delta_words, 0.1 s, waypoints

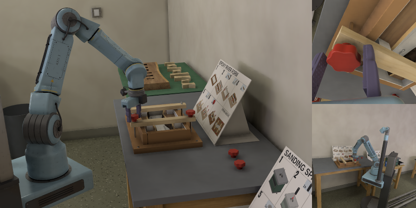R -103 578 1646, 0 100 0, 61 0 80, 52. Base. Camera 693, -1 31 95, 100 5 0

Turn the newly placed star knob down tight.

R left 6 near 3 ccw 9 B500500500
